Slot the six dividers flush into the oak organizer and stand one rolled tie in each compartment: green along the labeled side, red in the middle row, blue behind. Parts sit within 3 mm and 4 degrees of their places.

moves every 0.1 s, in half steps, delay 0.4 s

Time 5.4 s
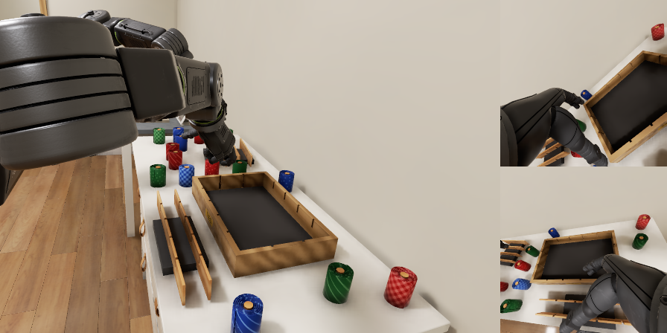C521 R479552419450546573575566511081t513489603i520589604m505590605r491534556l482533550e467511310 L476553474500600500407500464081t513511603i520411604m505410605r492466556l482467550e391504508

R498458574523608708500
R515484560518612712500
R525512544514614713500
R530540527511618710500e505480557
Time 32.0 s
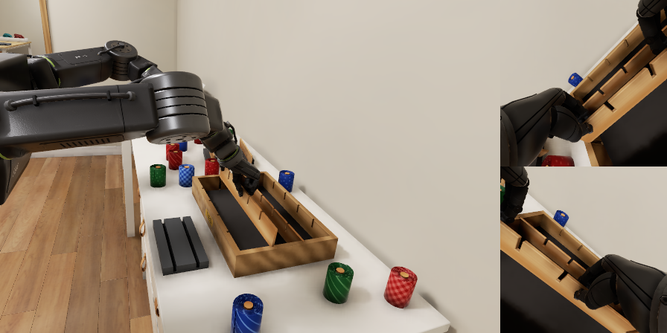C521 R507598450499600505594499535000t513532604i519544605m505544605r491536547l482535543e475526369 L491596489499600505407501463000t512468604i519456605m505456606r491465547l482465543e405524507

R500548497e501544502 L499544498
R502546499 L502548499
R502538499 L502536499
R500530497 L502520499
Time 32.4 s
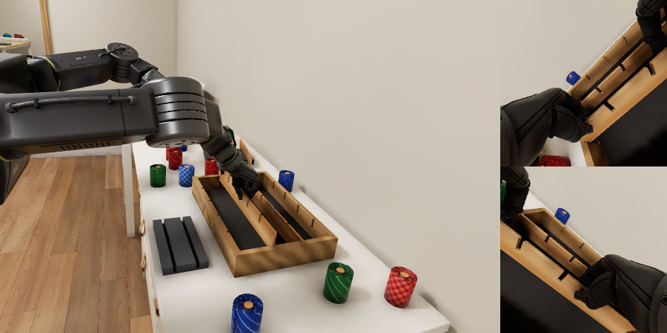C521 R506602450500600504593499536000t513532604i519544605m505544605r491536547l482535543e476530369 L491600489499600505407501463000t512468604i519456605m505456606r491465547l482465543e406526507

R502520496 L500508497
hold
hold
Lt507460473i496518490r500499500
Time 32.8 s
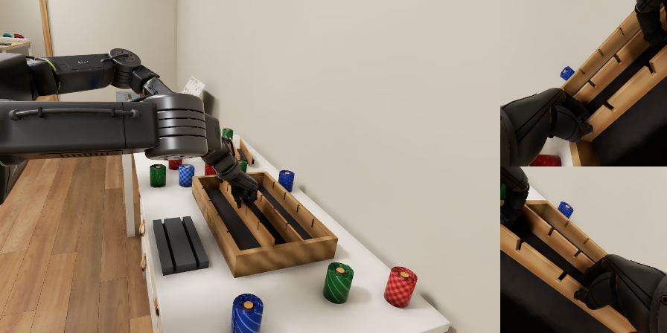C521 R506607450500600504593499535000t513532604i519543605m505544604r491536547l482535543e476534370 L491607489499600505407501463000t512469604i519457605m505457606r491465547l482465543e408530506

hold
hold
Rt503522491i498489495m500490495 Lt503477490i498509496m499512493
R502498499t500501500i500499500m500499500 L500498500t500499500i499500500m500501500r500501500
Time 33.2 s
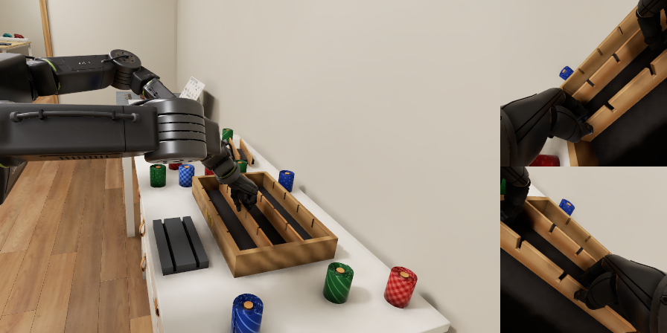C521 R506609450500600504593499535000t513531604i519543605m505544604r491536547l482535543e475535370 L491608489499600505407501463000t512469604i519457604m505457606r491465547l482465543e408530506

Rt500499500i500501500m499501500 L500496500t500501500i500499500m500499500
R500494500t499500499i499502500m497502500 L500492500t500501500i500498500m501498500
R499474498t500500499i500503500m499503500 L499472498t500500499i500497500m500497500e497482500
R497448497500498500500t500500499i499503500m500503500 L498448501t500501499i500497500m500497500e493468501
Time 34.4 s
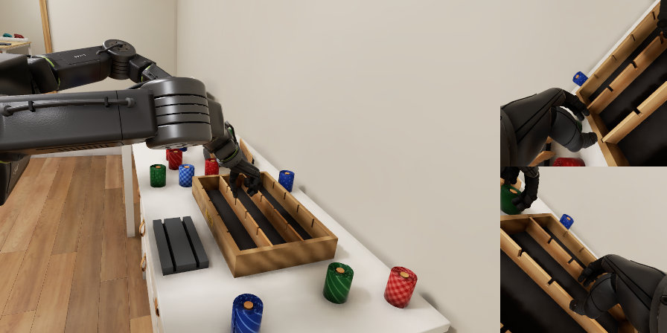C521 R506595447502600503588497548035t513514604i519562605m505562605r491535551l482533547e477527364 L492594498498600508406501466032t513484604i520439605m505439605r492466552l482466547e404523508

R473482413495452494500r500500502 L510498636515510503500
R473482413494452492500 L508498630515510503500l501501501
R473484413494452492500l500499501 L506498611513508503500
R473484419495454491500 L505498589511506501500
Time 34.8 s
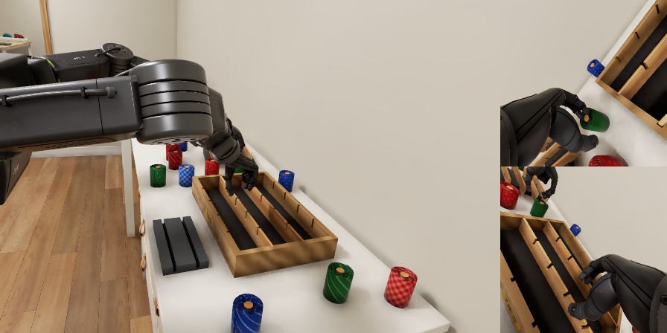C521 R502588435508600502569493572042t512512604i519566605m505566605r491535553l481534549e478519345 L494593523495598517404500473037t512486604i520436605m505436605r492466555l481467549e401527510

R479488440498466494500r500499501 L503498557
hold
L499500508
R498500494498498501500
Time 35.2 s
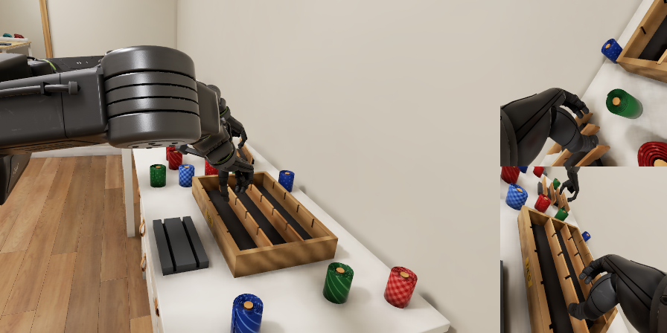C521 R499586423512599502550493586042t513512604i519566605m505566605r491534555l482533550e477517333 L495592541494597523402499478037t512486604i520436605m505436605r492466555l482467550e404531509

hold
hold
hold
B502503500
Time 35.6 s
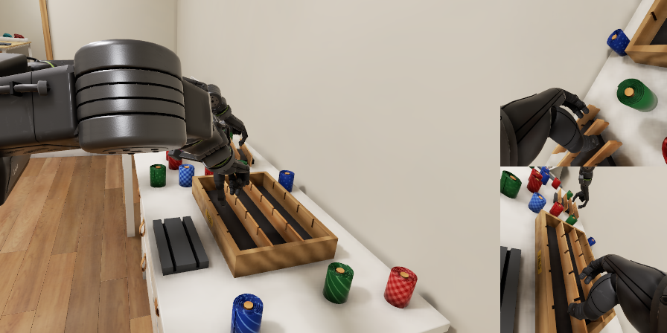C521 R497585417513599502540492591042t513512604i519566605m505566605r491533556l482533550e475515325 L496593547494597525402500479037t512486604i520436605m505436605r492466555l482467550e406533508

B509511500
B519523500
B528534500
B533542500
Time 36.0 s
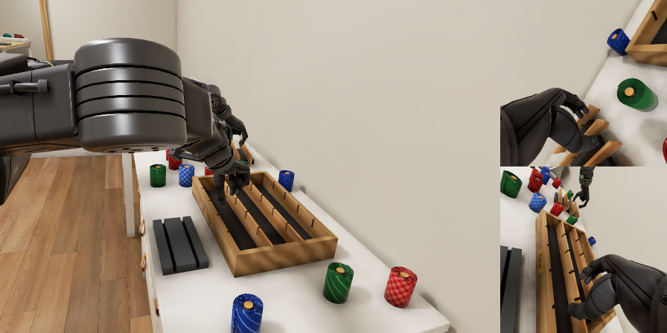C521 R498585417513599502540493591042t513512604i519566605m505566605r491533556l482533550e475515325 L496592547495597526402500479037t512486604i520436605m505436605r492466555l482467550e406533508

R499500508 B536545499
B535543499
B530537500
B522528500
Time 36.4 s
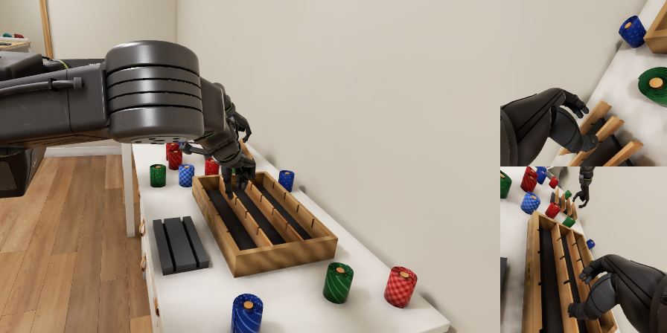C521 R502585430513599502540493591042t513512604i519566605m505566605r491533556l482533550e478515336 L500592559494596526402500479037t512486604i520436605m505436605r492466555l482467550e410534518

B513516500
hold
hold
hold
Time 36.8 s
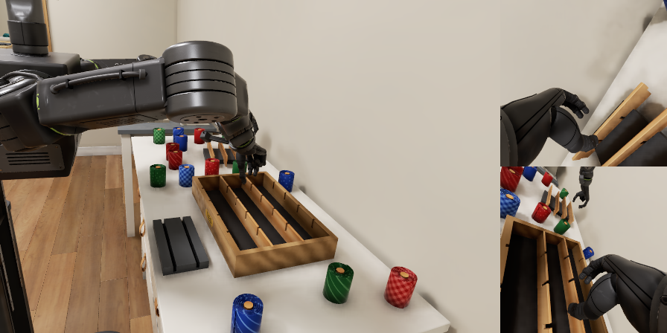C521 R509585454513599502540493591042t513512604i519566605m505566605r491533556l482533550e486515360 L508593583494597525402500479037t512486604i520436605m505436605r492466555l482467550e418533544

hold
hold
hold
hold
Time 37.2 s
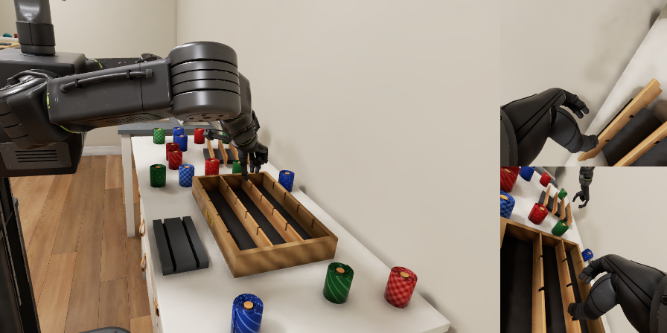C521 R510584454513599502540493591042t513512604i519566605m505566605r491533556l482533550e487515361 L508592583495596526402500479037t512486604i520436605m505436605r492466555l482467550e418533546

hold
hold
hold
hold
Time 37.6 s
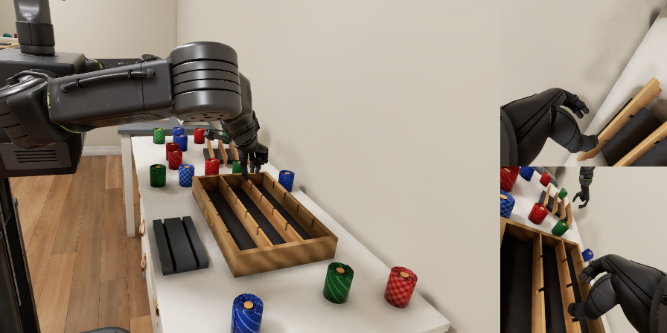C521 R510585455513599502540493591042t513512604i519566605m505566605r491533556l482533550e487515362 L508593584494597525402500479037t512486604i520436605m505436605r492466555l482467550e418533545

L496528498t500498500i500503500m500502500
L495558497t500495500i500506500m500505500
L495582497
L497588497t500496500i500506500m500505500
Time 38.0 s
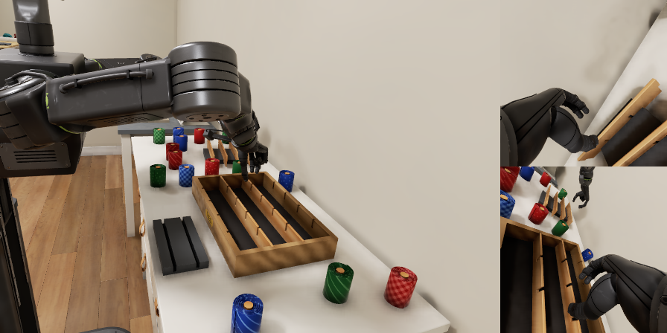C521 R510585454513599502540493591042t513512604i519566605m505566605r491533556l482533550e487515362 L508593584495597526402500479037t512486604i520436605m505436605r492466555l482467550e418533545

L497572497t500497500m500505500
L497550497t500497500i500502500
Lt500497500
Lt500496499i499503499m500502499
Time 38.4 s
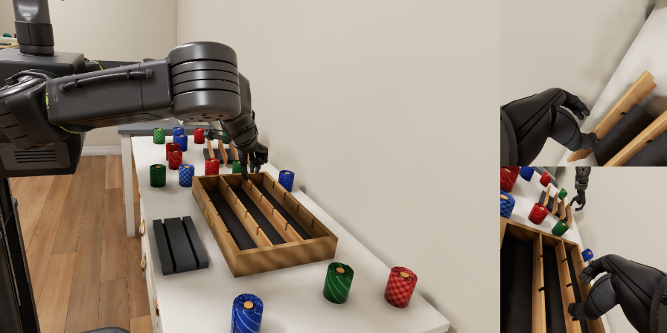C521 R510585454513599502540493591042t513512604i519566605m505566605r491533556l482533550e487515362 L508603584494597525402500479027t512481604i520442606m505441605r492466555l482467550e420539544

Lt501486496i499508497m500507497r500500498l500499498
Lt500498500i500501500m500501500r500499500l500499500
L497498497t501491498i500503499m500504499r500500499l500500499
Lt500506503i501495502m500496502r500500501l500500501
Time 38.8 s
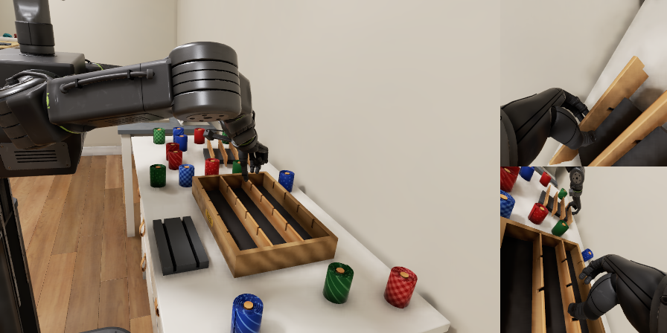C521 R510585454513599502540493591042t513512604i519566605m505566605r491533556l482533550e487515362 L508610584494597525402500479021t513478604i520445605m505445605r492466555l482467550e421543543

Lt500501502i500502501m500503501
Lt499501502l500500501
Lt500495500i500505500m500504500
Lt500494500i500506500m500505500
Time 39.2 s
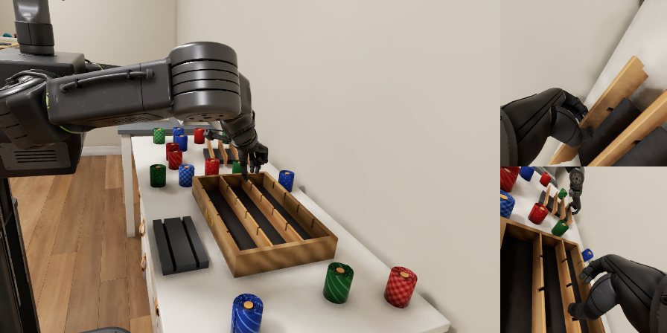C521 R510585454513599502540493591042t513512604i519566605m505566605r491533556l482533550e487515362 L508610584494597526402500479009t513470603i520449604m505448604r492466555l482467549e421543543

Lt500494500i500506500m500505500
Lt500495500i500506500m500505500
Lt501492497i499505498m500503498
Lt503475488i497512494m499510494r500500498l500500499
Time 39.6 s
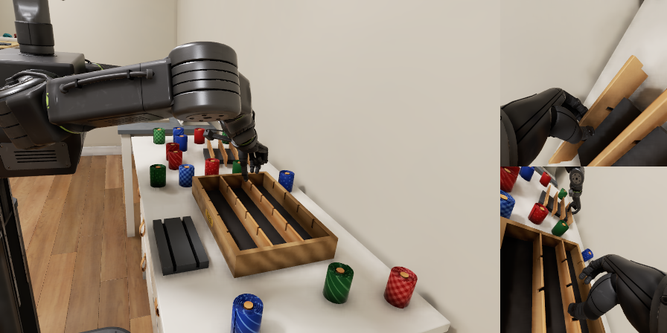C521 R510585454513599502540493591042t513512604i519566605m505566605r491533556l482533550e487515362 L508610584494597526402500479006t513470605i520452606m505451605r492466555l482467550e421543543

Lt506462476i495519489m498517489l501500498
Lt507460472i495521488m498519488r500500497
R493496485499492498500 L496486495i495522488l501500498
R488490463499480496500 L498466494m498520487r500500498l500500498
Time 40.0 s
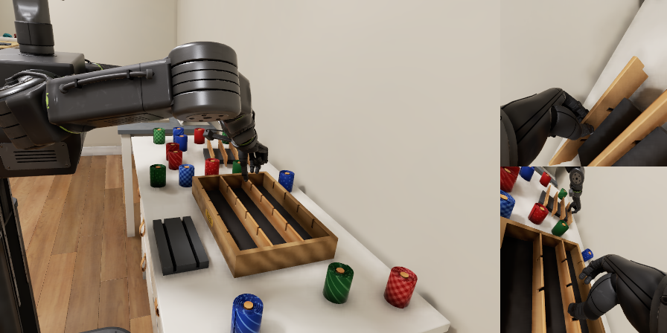C521 R510585454513599502540493591042t513512604i519566605m505566605r491533556l482533550e487515362 L508610584494597526402500479002t513469605i520454606m505454605r492466555l482467550e421543543

R480486441498468494500 L498438494r500500498l500500498
R475484425497458493500e471506420 L496408495r500500498l500500498e489450509
R473482416495454491500e465514413 L498394478500504500500e483440514
R473482413495452491500e463532407 L502398449500510500500t506462474i495523487r500500498l500499498e480438511
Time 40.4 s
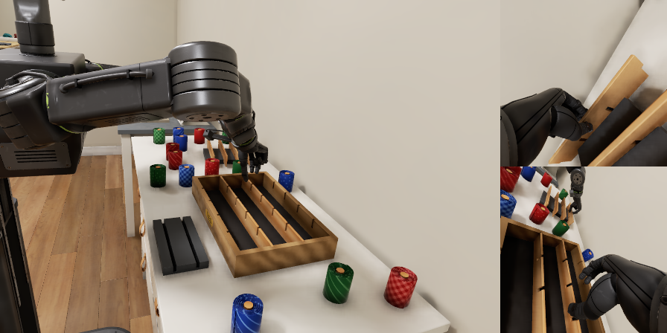C521 R509584453514599502537493593042t513512604i519566605m505566605r491533556l482533550e486515360 L508609584495597525402500479000t513466604i520454606m506454605r492466552l482467547e421542543

R473482413495450491500e460538409 L506422415500520500500e479448509
R472482415495450491500 L509452387500526500500
R472482415495450491500 L511478367498532501500r500499498l500499499
R471482413495450491500 L510492357498536501500
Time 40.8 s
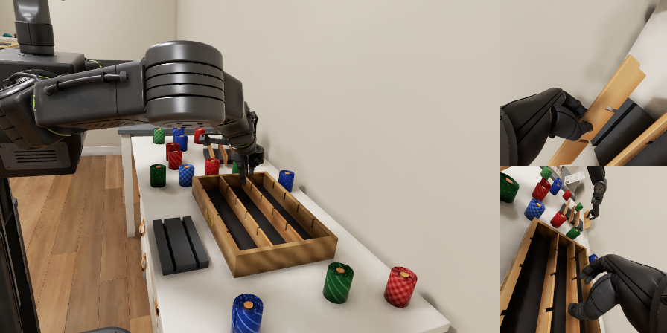C521 R506582440518598504514494599042t513512604i519566605m505566605r491533556l482533550e481516346 L508594581495597526402500481000t513466604i520454606m505454605r492467550l482467545e418533546

R472484415494452492500 L512496353498538501500e509484492
R476484419494454492500 L512498353498538501500
R480486437495462494500 L512500353497538500500r500499499l500500499
R487490459 L512500353497536500500
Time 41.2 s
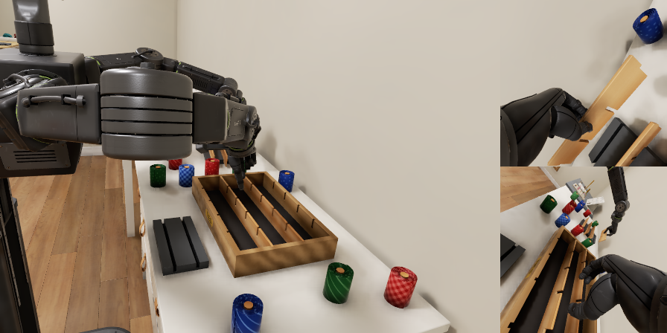C521 R503579429522597506490496599042t513512604i519566605m505566605r491533556l482533550e475521335 L510588565499596526400500494000t513466604i520454606m505454605r492466548l482465544e415528547

L512502353499538498500e534494478
R495498494 L511500355500538500500e540492473
L511500355500538500500e540492470
R497500500500498500500 L509500356498536501500e546496465
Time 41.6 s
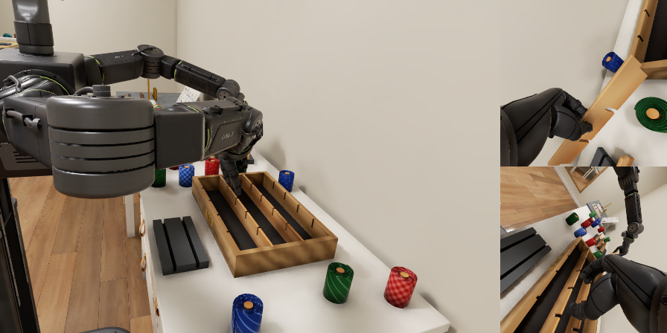C521 R499577417524597509467499594042t513512604i519566605m505566605r491533556l482533550e467526326 L513588542504596526401500514000t513466604i520454606m505454605r492465547l482465543e416526546

L512500356498536501500e548498461
L512500356497536500500e552498456
R497498500 L512498356499538498500
L510498357499538498500
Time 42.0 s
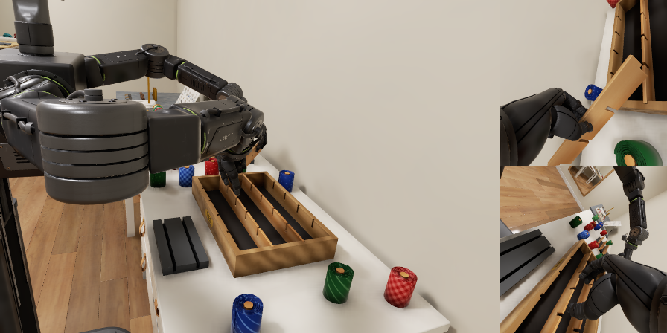C521 R499576415524597510464500593042t513512604i519566605m505566605r491533556l482533550e466527324 L516588519509596525406500535000t513466604i520454606m505454605r492465547l482465542e422525542

L510498357500536500500
L512498359500536500500
L510498357498536501500e558512429
L512500359497538500500e553514429
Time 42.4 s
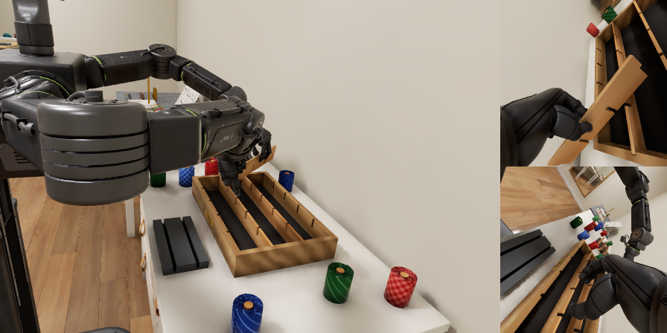C521 R499577415524597510463500593042t513512604i519566605m505566605r491533556l482533550e466527324 L519588493514596522416500555000t513466604i520454606m505454605r492465547l482465542e432524533

L512498359499538498500e552514422
L512498359499536498500e550518416
L512498359499536498500
L512498359499536498500
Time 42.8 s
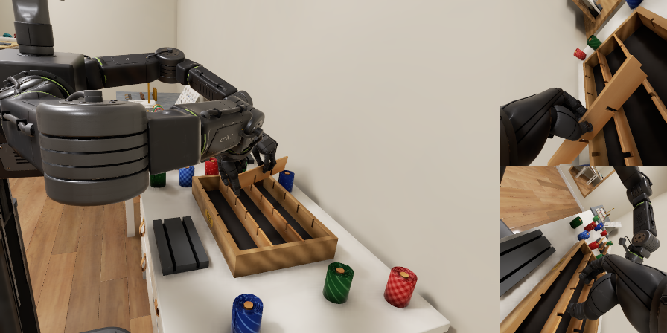C521 R499576415524597510463500593042t513512604i519566605m505566605r491533556l482533550e466527324 L521588472517597519427499569000t513466604i520454606m505454605r492465547l482465542e439525526

L510500363499536498500
L509502369499534498500
Re503500503 L507510388499530498500e525558410
L504524419499522498500e514566432
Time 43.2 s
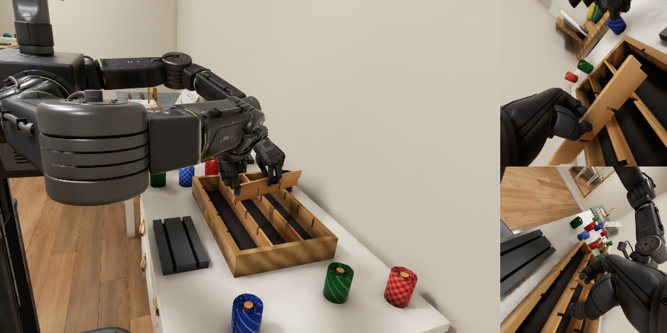C521 R499577415524597510463500593042t513512604i519566605m505566605r491533556l482533550e466527324 L524588447521597514445500584000t513466604i520454606m505454605r492465547l482465542e449529509

L501528453499514498500e507558455
L499522480
hold
hold
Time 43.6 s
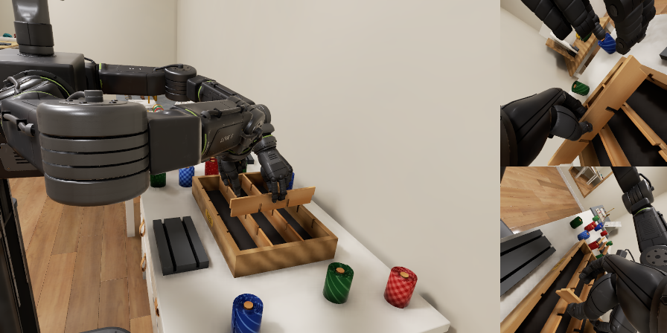C521 R499577415524597510463500593042t513512604i519566605m505566605r491533556l482533550e466527324 L526590427523597510460500592000t513466604i520454606m505454605r492465547l482465542e453537494

hold
hold
hold
hold
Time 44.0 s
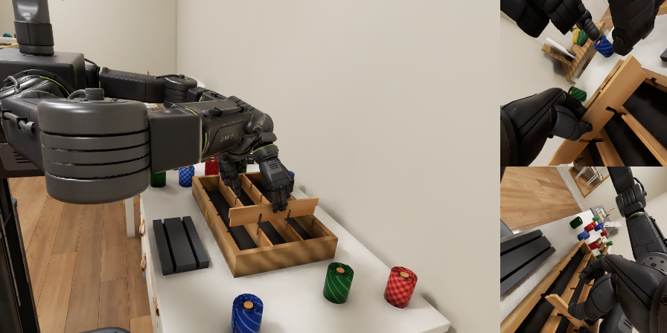C521 R499577415524597510463500593042t513512604i519566605m505566605r491533556l482533550e466526324 L526593425524597509463500593000t513466604i520454606m505454605r492465547l482465542e454541492

R495498504 L495498507
hold
hold
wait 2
R511532501500498500500t500504500i500496500m500496500
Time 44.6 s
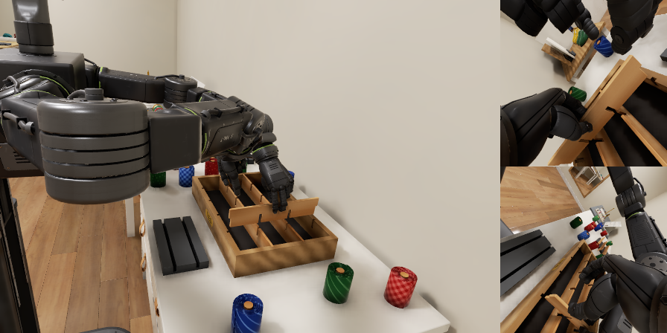C521 R499577415524597510463500593042t513512604i519566605m505566605r491533556l482533550e466527324 L526593425524597509463500593000t513466604i520454606m505454605r492465547l482465542e454542492

R523564502500496500500t500505500i500495500m500495500
R527582504t500505500m500495500 Lt506463475i494524487r499499500
R522578505499496498500t500504500i500495500m500495500
R514556504t500504500i500495500m500495500
R505534503i500495500m500495500
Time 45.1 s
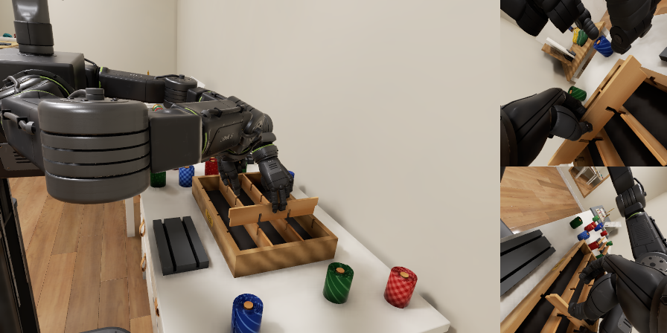C521 R499577415524597510463500593041t513512604i520566605m505566605r491533556l482533550e466527325 L526593425524597509463500593000t513466604i520454606m505454605r492465547l482465542e454541493

R500516503t500504500i500495500m500495500
Rt500504500i500495500m501495500
Rt500504500i500495500m501495500
Rt500504500i500495500m500495500
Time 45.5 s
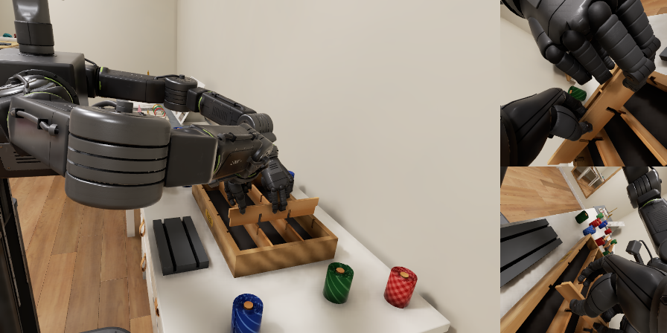C521 R504591416524597510461500592027t513518604i519558605m505558605r491533556l482533550e470530328 L526593425524597509463500593000t513466604i520454606m505454605r491464547l482465542e454541493

Rt500504500i500495500m500494500
R497498500t500504500i500495500m500494500
Rt500504500i500494500m500494500
Rt500504500i500494500m500494500
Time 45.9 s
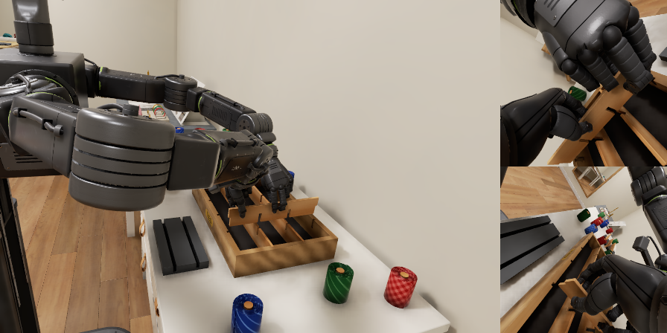C521 R504592416524597510461500592017t513523604i520552605m506552606r491533556l482533550e471530328 L526593425524597509463500593000t513466604i520454606m505454605r491464547l482465542e454541493

R497500503500502500500t500504500i500494499 L498500501500502500500
R497504503500504500500t500502500i500497499m500498499 L498504501500504500500
R498512504t501517494i498492497m499492495r500500499l501500499 L498512501i494524485
R498516504500504503500t504532484i496486493m498485490r500500497l501500498 L498516501500504500500
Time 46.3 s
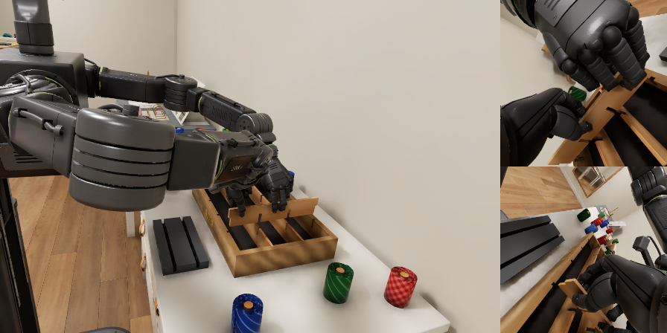C521 R504592416524597510461500592006t513527604i520546606m506545606r491533556l482533550e471530328 L526593425524597509463500593000t513466604i520454606m505454605r491464547l482465542e454541493

R497514503t506541473i494480488m497480485 L498514501
R498508501500502500500t506539474i494480488l501500498
Rt507539474i493479488m497479486r500500498l501500498e501492502 L497502500500502500500
Rr500500498
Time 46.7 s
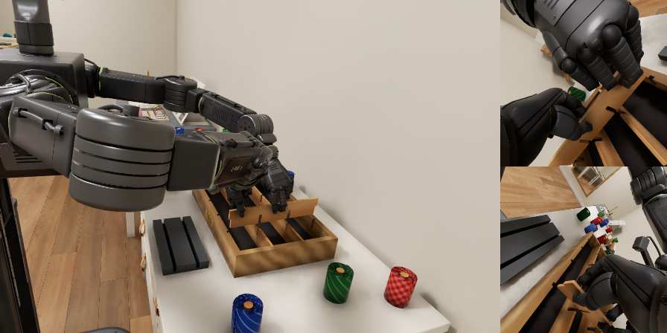C521 R504593416524597510462500593001t513529604i520543605m506543605r491533555l482533550e471531329 L526594425524597509465500594000t513466604i520454606m505454605r491464547l482465542e454543492

R496498501r500500498l500500498
hold
Rr500500498l500500498
hold
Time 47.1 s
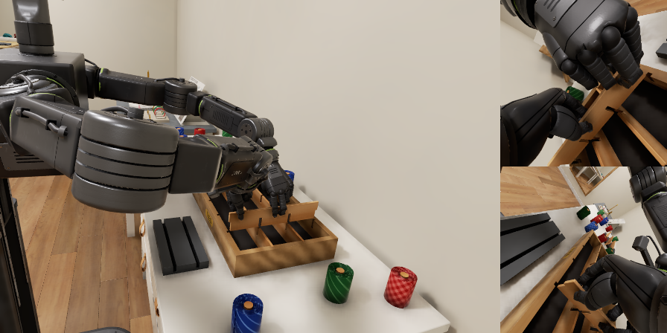C521 R504595416523597510463500593000t513531604i520543605m506543605r491533553l483533547e471531329 L527596425524597509466500594000t513466604i520454605m505454605r491464547l482465542e454544492

R497500503498502501500 L497500503
R497500505r500501498l500501499 L497502505500500503500
R498504507498502504500 L498506507498502504500
R497508505 L497510505
R498510504 L497510503
